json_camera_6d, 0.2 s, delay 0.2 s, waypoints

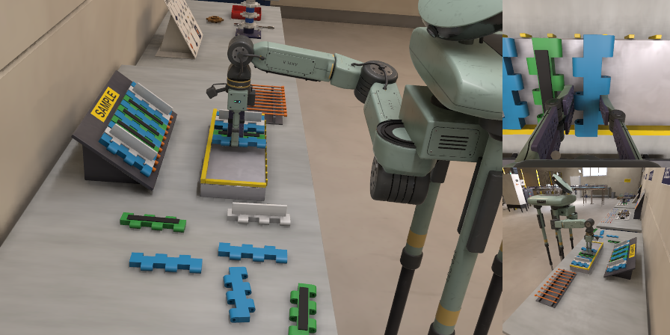R -45 -88 1640, -7 88 47, -1 47 -88, 37. Base. Camera 769, 7 -88 -47
{"arm": {"position": [-0.045, -0.088, 1.640], "rotation": [0.997, 0.065, 0.028, -0.006, 0.467, -0.884], "gripper": 0.037}, "base": [0.000, 0.000, 0.000]}

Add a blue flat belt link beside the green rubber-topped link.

{"arm": {"position": [-0.047, -0.081, 1.658], "rotation": [0.998, 0.067, 0.020, -0.013, 0.469, -0.883], "gripper": 0.027}, "base": [0.000, 0.001, 0.000]}
